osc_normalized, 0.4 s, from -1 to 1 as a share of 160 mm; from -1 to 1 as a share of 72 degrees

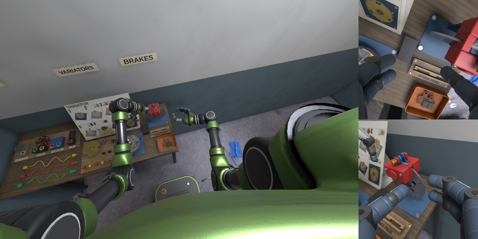R 560 -121 226, 78 55 -28, 58 -82 0, 25, tips 0 -22 145, 12 21 147, -12 21 146. L 607 112 205, 17 0 -99, 33 -94 5, 60, tips 0 39 146, 12 -38 147, -12 -37 147. Base. Camera 98 -17 952, 48 -13 -87, -26 -97 0

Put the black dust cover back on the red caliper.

[0.000, 0.002, 0.000, 0.000, 0.000, 0.000, 0.60, 0.000, 0.000, 0.000, 0.000, 0.000, 0.000, 0.000, 0.000, 0.000, -0.016, 0.049, -0.536, 0.025, -0.005, -0.144, 0.04, 0.000, 0.000, 0.000, 0.000, 0.000, 0.000, 0.000, 0.000, 0.000, 0.000, 0.000, 0.000]
